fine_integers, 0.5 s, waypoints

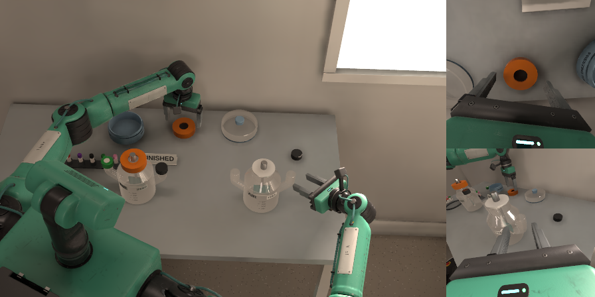R 676 -305 139, 31 88 -35, 94 -33 0, 46. L 792 170 49, 0 0 -100, -19 98 0, 100. Base. Camera -417 -600 1641, 56 29 -77, 47 -88 1
67606,-30541,13936,-17566,-12406,-12106,4578,79152,17033,4947,-3063,31256,-14,9951,0,0,0

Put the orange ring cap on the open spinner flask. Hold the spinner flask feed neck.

69233,-26092,12168,-17513,-12441,-12181,4578,79011,16895,1842,-3064,31256,-13,9152,-3,2,2
